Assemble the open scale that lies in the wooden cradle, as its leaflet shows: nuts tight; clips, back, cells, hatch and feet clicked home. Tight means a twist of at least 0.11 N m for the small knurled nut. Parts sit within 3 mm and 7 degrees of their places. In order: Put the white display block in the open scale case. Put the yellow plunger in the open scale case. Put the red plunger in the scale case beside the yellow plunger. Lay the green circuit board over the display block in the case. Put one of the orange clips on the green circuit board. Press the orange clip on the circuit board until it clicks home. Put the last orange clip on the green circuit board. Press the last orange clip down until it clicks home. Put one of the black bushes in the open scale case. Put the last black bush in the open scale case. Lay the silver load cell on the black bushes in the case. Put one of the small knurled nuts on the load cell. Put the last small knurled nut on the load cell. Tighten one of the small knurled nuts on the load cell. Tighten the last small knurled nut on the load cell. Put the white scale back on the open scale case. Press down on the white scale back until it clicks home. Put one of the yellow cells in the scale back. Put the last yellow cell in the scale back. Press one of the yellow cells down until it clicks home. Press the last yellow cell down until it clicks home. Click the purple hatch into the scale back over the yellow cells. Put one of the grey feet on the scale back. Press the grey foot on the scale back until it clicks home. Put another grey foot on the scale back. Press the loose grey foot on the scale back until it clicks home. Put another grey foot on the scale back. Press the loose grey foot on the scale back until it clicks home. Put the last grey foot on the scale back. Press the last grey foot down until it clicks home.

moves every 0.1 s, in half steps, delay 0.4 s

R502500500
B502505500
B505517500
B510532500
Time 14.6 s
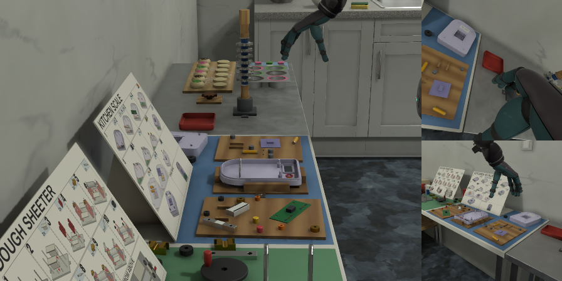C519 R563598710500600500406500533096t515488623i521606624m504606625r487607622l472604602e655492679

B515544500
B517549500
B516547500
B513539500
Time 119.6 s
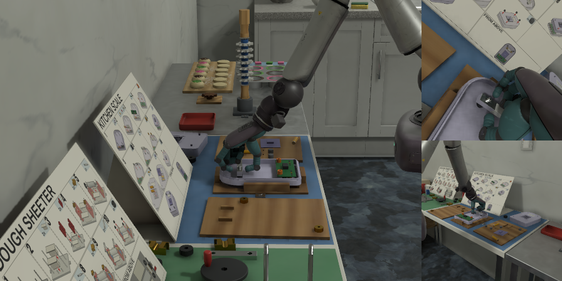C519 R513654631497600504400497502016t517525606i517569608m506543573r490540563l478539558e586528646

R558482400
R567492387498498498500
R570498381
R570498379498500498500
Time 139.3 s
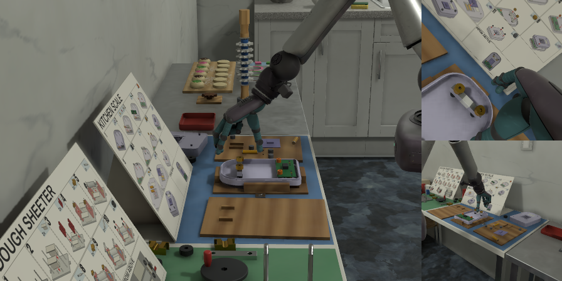C519 R514642641495600500402495479094t517491624i522603625m506596626r490540566l479539560e599524663

hold
hold
hold
hold
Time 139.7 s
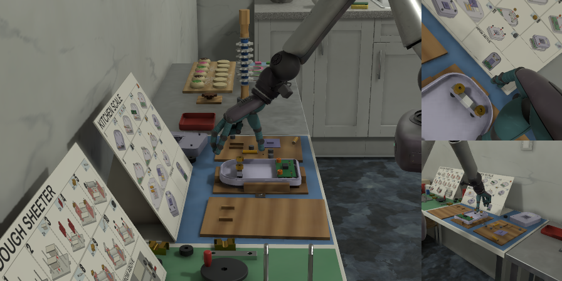C519 R514642641495600500402495479096t515488623i523605625m506606625r490540566l479539560e599524663

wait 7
R502500500500454500500t500516501i500488500m500487500
R500500500500408500500e486534561
R501500504498374498500t500513500i500489500m500488500e466542549
R502500502498362500500t500512500i500488500m500488500e440542509
R504500503500356500500t500515500i500487500m500488500e417546475
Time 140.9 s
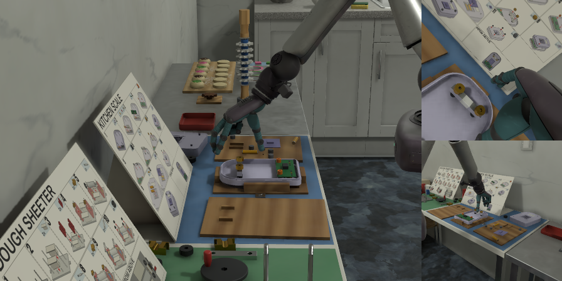C519 R514642641495600500403495478096t515488623i523604625m506606625r490540566l479539560e599524663

R502500500500356500500t500514500i500488500m500488500e399552447
R502500500500356498500t500511500i500488500m500488500e390560426
R502500500500356498500t500509500i500489500m500488500e390568405
R504500501502354498500t500501500i500499500m500499500e396574390
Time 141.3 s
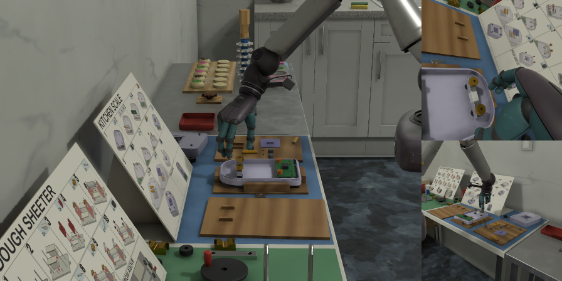C519 R514642641497600497439496421063t515509624i523586625m506587625r490540566l479539560e594529669

R504498499502354498500t501510498i500495499m500495499r500500498l500500498e408576376
R503498496502354498500t500501500i500498500m500498500r499500500l499500500e424576364
R503498496502356498500t500510498i500493499m500493499r500500499l500500499e442572355
R501498496502356500500t499498501i500499501m500498501r500500501l500500501e462564346
